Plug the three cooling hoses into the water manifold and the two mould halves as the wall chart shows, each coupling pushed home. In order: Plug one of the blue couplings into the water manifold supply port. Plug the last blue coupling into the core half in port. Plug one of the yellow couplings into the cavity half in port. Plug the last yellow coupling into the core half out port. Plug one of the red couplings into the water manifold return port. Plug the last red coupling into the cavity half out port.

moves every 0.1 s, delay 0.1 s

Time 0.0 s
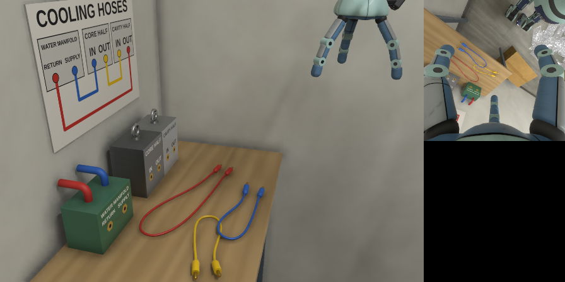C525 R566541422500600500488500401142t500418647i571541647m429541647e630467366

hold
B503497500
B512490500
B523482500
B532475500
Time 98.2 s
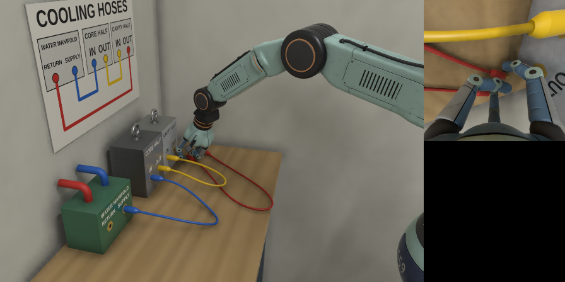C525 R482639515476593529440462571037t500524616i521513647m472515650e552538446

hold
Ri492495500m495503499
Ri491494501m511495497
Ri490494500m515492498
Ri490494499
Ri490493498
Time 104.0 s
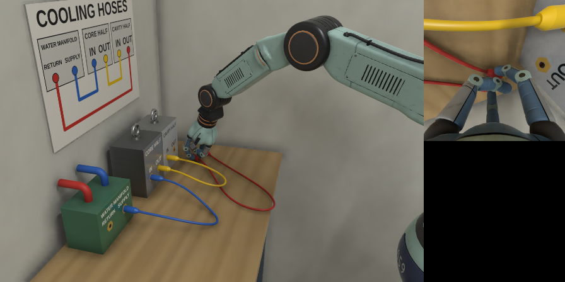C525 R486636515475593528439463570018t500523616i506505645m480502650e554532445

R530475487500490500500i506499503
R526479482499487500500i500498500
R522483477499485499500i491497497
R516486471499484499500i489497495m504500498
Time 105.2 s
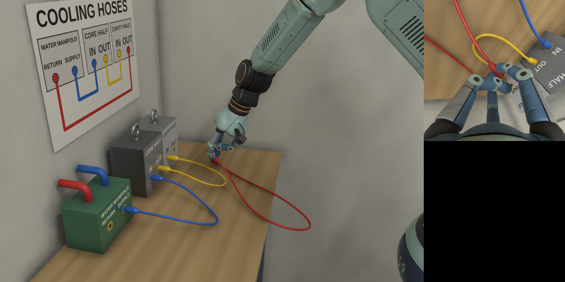C525 R501616474463593510411462526011t500523616i509504646m492500645e566495425

R486496458500492500500
R486498459500491500500
R486500459499491500500t500500498
R485501458499490500500
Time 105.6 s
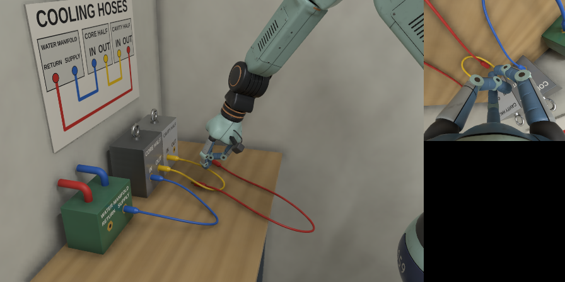C525 R495615456463593505409462514009t500523616i507503646m493500644e565492417

R483503459499490500500
R482506460499490500500
R480508460500491500500
R477510459500492500500t500500501
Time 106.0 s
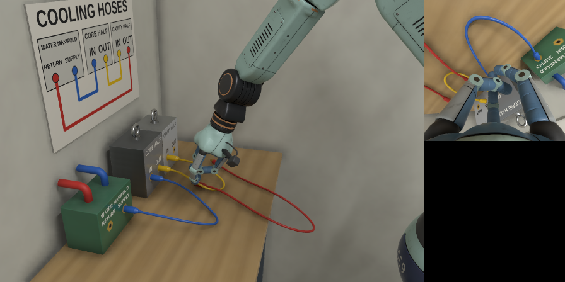C525 R489616440462593500407462503009t500523614i507503646m493500644e562493413

R475511459500493501500t500500502
R472513460499495501500t500500501
R471513463t500500498
R470512466500501500500
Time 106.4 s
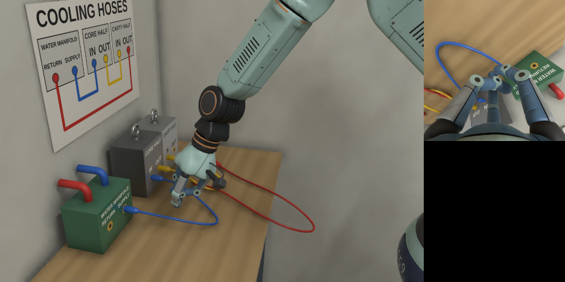C525 R479621423462593496408462493009t500523616i507503646m493500644e555497406

R468511469500505500500
R468509475500510500500
R469508480500513500500
R471506484500516501500t500500501
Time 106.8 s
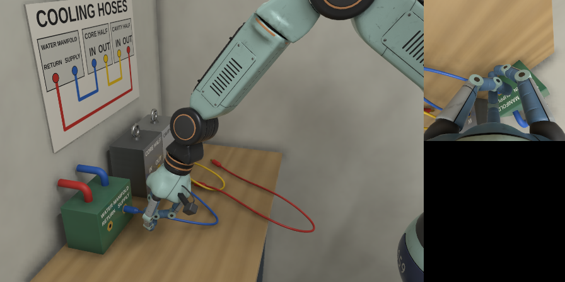C525 R464626409463593500407463502009t500523613i507503646m493500644e545506398

R474504488500517501500
R480502492500513501500t500500502
R487501495500509501500t500500502
R494501498
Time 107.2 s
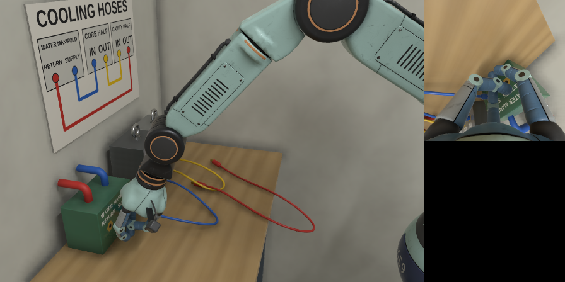C525 R454628404463593507409462520009t500523615i507503646m493500644e541511394

Rt500500498
R500500500500500500500
hold
Ri508505501m494508502
Ri509506500m491509501
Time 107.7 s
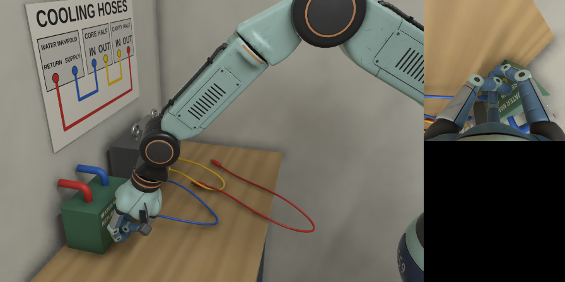C525 R453628404463593509410462523009t500523614i507503646m493500644e540513394

Rt500500501i510507501m491508501
Ri509506501m489507501
Rt500500502
hold
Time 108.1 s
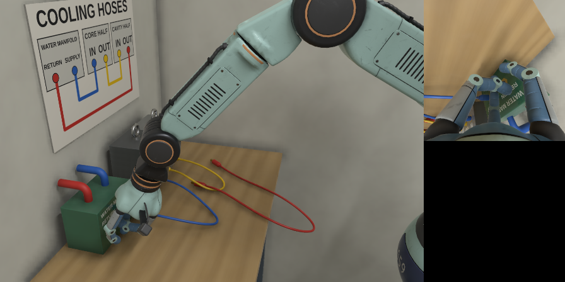C525 R453628404463593509410462523027t500524614i519511647m482510646e540512394

Ri502501500
hold
Rt500499501
hold
hold
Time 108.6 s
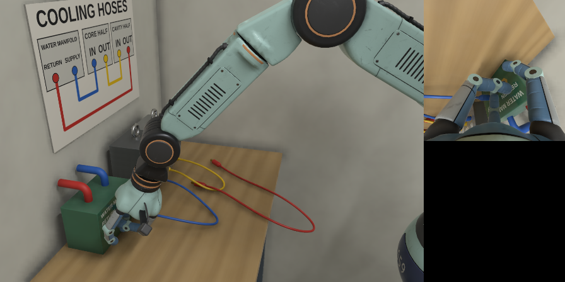C525 R453628404463593509410462523032t500523616i521512647m479512646e540512394

R501495500
R502488502500501500500
R508481508500503499500
R516478515500505498500
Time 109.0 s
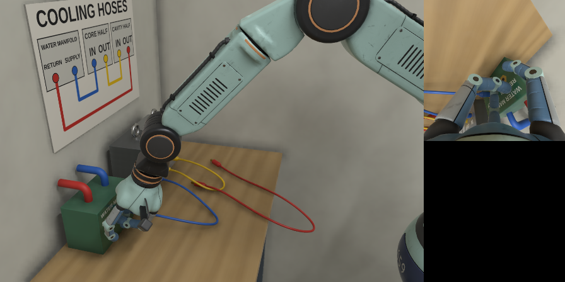C525 R454623405464593509411462525032t500523617i521512647m479512646e542509394

R527481526499507498500
R536488534499510497500
R540494539499512496500
R542498540499512496500
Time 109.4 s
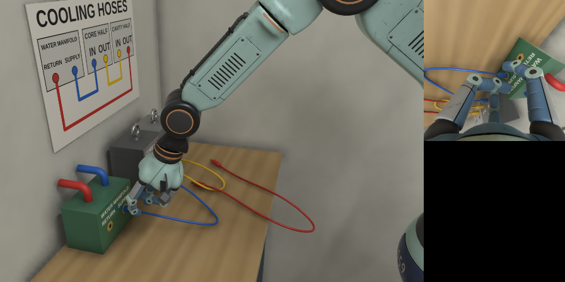C525 R468618419469594513414466537032t500523617i521512647m479512646e550500399

R543500541499512496500
R543500541498512496500
R542500541498512496500
R543500541498513496500
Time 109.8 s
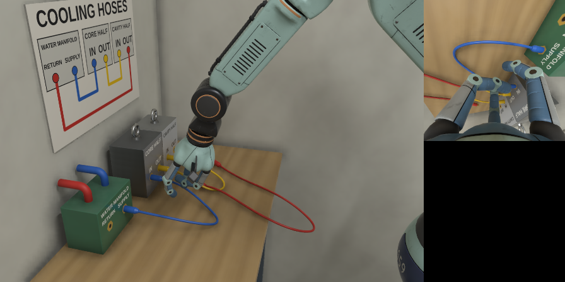C525 R487618436476596515420471553032t500523617i521512647m479512646e557494406

R543502541499513496500
R542506540499512497500
R537513536498511497500
R531518530498509497500
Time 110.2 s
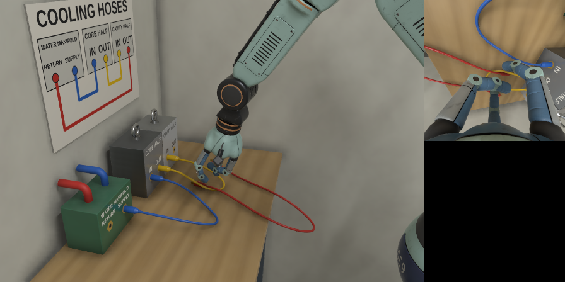C525 R503619452482597516429476566032t500523617i521512647m479512646e562492412

R521517520499506498500
R511513511500503499500
R504507504
hold
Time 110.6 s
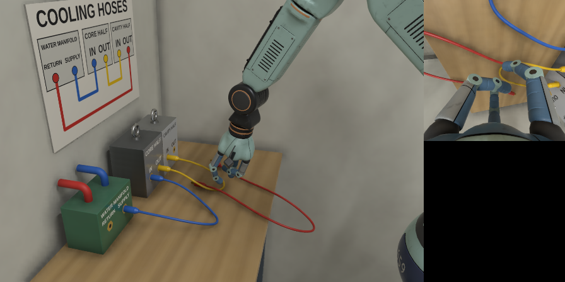C525 R511626459485598516434478572032t500523617i521512647m479512646e562495419

hold
hold
R499508500
R499516499499499499500
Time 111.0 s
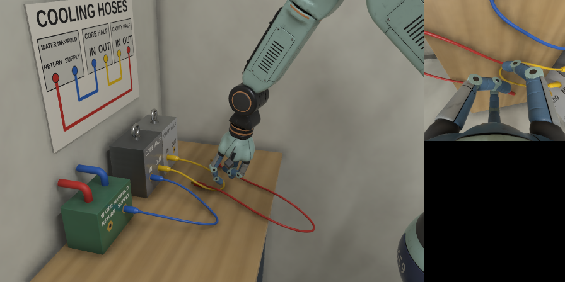C525 R511626459485598516434478572032t500523617i521512647m479512646e562495419

R499521499
R499521499499499499500
R499519499
R500514500
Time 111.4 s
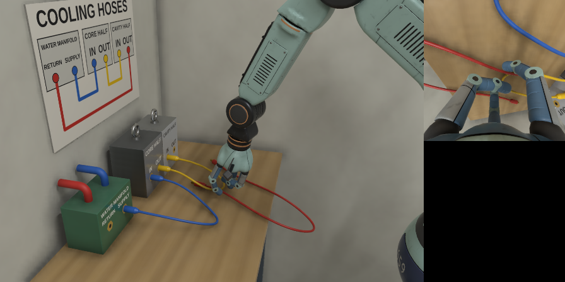C525 R511635459487598514432481571032t500523617i521512647m479512646e558501422

R500509500
R500505500
hold
hold
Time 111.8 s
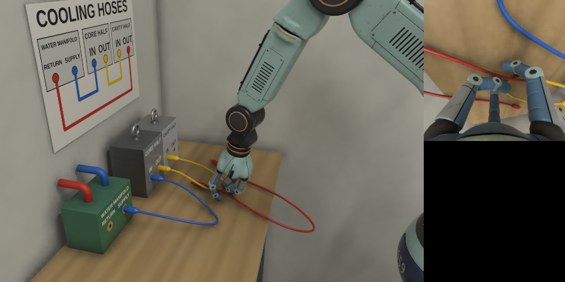C525 R510639459487598514432481571032t500523617i521512647m479512646e556504423

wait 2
Ri490494500m511494500
Ri489493499
Ri488493498m512493498
Ri487493497m513493496
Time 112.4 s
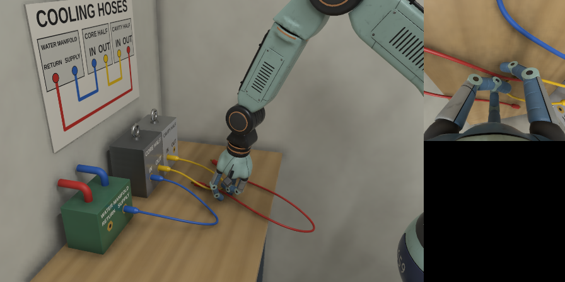C525 R510638459487598514432480571022t500523617i515509647m485508647e556504423

Ri487492495
Ri492496497m507496497
Ri492497496m510497495
Ri494499497m516497492
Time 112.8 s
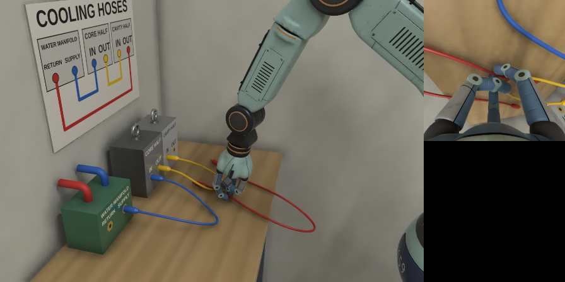C525 R510639459487598514432480571011t500523617i508502645m491502646e556504423

Rt500501498m521496488
Rm514498493
Ri494500497m508499496
Ri487500495m504500498
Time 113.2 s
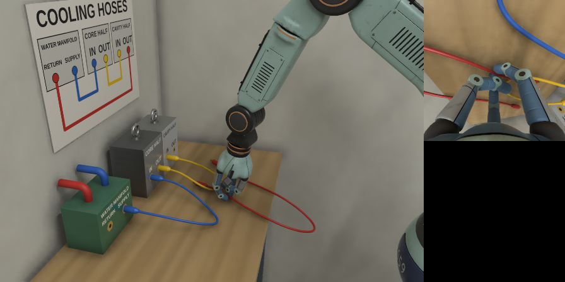C525 R510639459487598514432480571010t500523615i510501645m494502645e556504423

Rt500500501i483500492
Ri490500496
Ri494499497m505499498
hold
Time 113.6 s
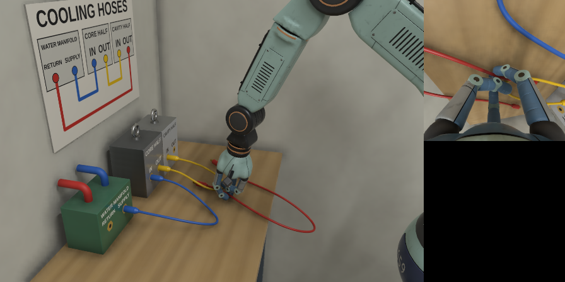C525 R510639459487598514432480571009t500524616i505503644m492502645e556504423

R500497500t500500498i496499498
R501491500t500500497
R502482501
R502474501
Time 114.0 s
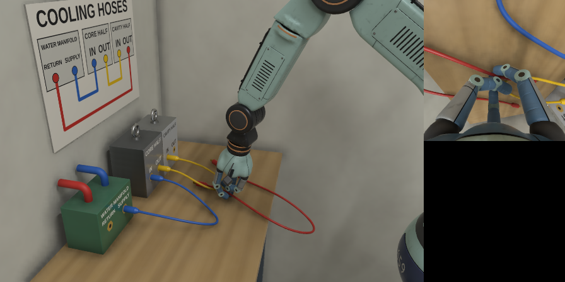C525 R511636459487598514432480571010t500524613i507502645m492502645e558501422

R501470500500499500500
R500469498500497500500t500500501
R499474497500497500500t500500502
R498481496500497500500
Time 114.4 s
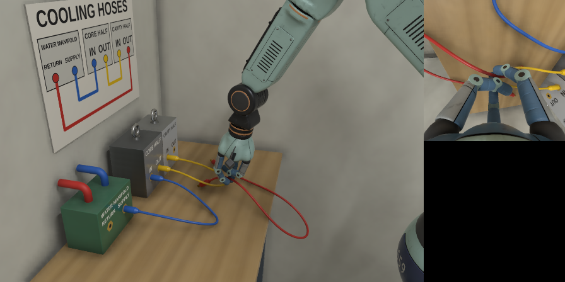C525 R511623459486598514430480569010t500524613i507502645m492502645e563493418

R498489496t500499502
hold
Rt500500498
hold
